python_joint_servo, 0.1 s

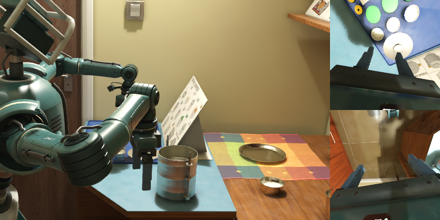R joints 121 68 -101 128 -70 97 -120, 332 -259 275, 1 1 -100, 0 100 1, 110. L joints 101 76 -105 94 93 -87 -35, 434 451 160, -1 0 -100, 80 60 -1, 56. Torso joints 377. Base. Camera 91 -1306 797, 26 92 -31, 97 -26 5
right.servo_j([2.118, 1.185, -1.765, 2.233, -1.218, 1.684, -2.093])
right.gripper.move(0.110)
left.servo_j([1.771, 1.321, -1.824, 1.644, 1.617, -1.515, -0.608])
left.gripper.move(0.056)
torso.move(0.377)
base.move(0.000, 0.000, 0.000)

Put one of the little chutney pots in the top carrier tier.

left.servo_j([1.695, 1.370, -1.848, 1.615, 1.582, -1.417, -0.623])
left.gripper.move(0.060)
